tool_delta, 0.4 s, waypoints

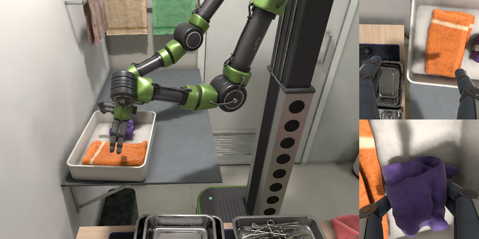R -259 752 1034, -4 98 20, 4 -19 98, 46, tips 0 -34 146, 12 29 148, -12 29 148. L -209 596 789, -22 98 -4, 4 5 100, 126, tips 0 75 145, 12 -74 147, -12 -74 147. Base. Camera 781, 0 56 83, 100 1 0

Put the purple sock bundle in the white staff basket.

R501503486495500500535t500485499i500520498m500520499 L500501499501501500500t500500500i500500500m500500500 B500500500
